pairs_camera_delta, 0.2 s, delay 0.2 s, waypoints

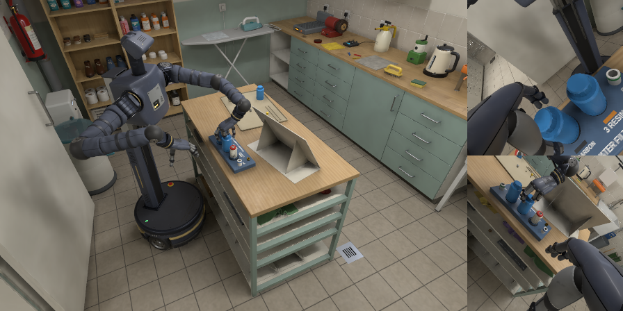R -234 14 1329, 6 77 63, 78 -43 46, 96, tips 15 -12 123, 21 106 124, 4 106 125, -13 107 122, -28 104 102. L -42 -106 1652, 4 78 63, 98 -17 15, 69, tips 17 -4 125, 23 -88 126, 6 -88 125, -10 -40 61, -22 -40 56. Base. Camera 1930, -5 -77 -63

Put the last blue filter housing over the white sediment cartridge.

R: position x=-1 y=+0 z=+0 thumb thumb_x=+0 thumb_y=+0 thumb_z=+0 | L: position x=+7 y=-64 z=-1 rotation rx=-0.4 ry=-7.1 rz=-5.9 grip=-1 thumb thumb_x=-1 thumb_y=-1 thumb_z=+0 index index_x=+0 index_y=+0 index_z=+0 middle middle_x=+0 middle_y=-1 middle_z=+0 ring ring_x=+0 ring_y=+0 ring_z=+4 little little_x=+1 little_y=+1 little_z=+4 | base forward=+0 left=+0 turn_left=+0.0
